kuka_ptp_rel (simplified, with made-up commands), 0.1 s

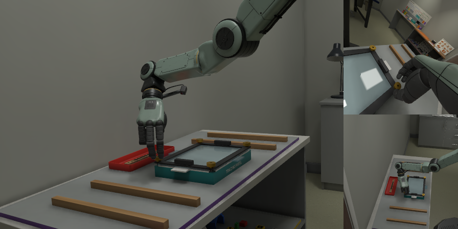R joints 32 42 39 29 -104 -126, 581 -219 91, 0 1 -100, -10 100 1, 32, tips 19 30 149, 31 81 150, 8 82 150, -14 49 80. Torso joints 747. Base. Camera 274 880 370, 23 -96 -15, -97 -22 -6

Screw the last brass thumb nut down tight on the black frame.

PTP_REL {A1 0.04, A2 0.50, A3 -1.71, A4 -0.16, A5 1.04, A6 -0.63}
GRIP(32.1)
